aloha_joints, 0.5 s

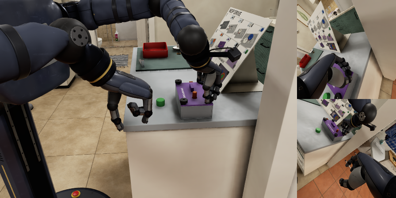R joints 100 54 -96 127 77 -56 32, 452 -107 1006, 0 0 -100, 69 72 0, 27, tips 15 17 124, 15 75 125, 6 43 74, -10 41 66, -21 39 59. L joints 98 22 -106 86 73 -104 135, 585 167 953, 0 0 -100, -28 -96 0, 19, tips 15 -29 124, 24 -62 125, 5 -64 125, -10 -43 56, -22 -42 51. Torso joints 672. Base. Camera 655 -510 1286, -34 83 -45, 93 35 -4
[1.710, 0.384, -1.849, 1.500, 1.269, -1.823, 2.356, 0.19, 0.015, -0.029, 0.124, 0.024, -0.062, 0.125, 0.005, -0.064, 0.125, -0.010, -0.043, 0.056, -0.022, -0.042, 0.051, 1.746, 0.947, -1.671, 2.213, 1.350, -0.974, 0.559, 0.28, 0.015, 0.017, 0.124, 0.015, 0.075, 0.125, 0.006, 0.043, 0.074, -0.010, 0.041, 0.066, -0.021, 0.039, 0.059, 0.672, 0.000, 0.000, 0.000]

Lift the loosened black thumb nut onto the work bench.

[1.779, 0.601, -1.919, 1.806, 1.040, -1.430, 1.812, 0.33, 0.015, -0.024, 0.124, 0.024, -0.070, 0.125, 0.006, -0.070, 0.126, -0.010, -0.042, 0.060, -0.022, -0.040, 0.055, 1.744, 0.947, -1.672, 2.211, 1.349, -0.972, 0.558, 0.28, 0.015, 0.018, 0.124, 0.015, 0.075, 0.125, 0.006, 0.043, 0.073, -0.010, 0.041, 0.066, -0.021, 0.038, 0.059, 0.673, 0.000, 0.000, 0.000]
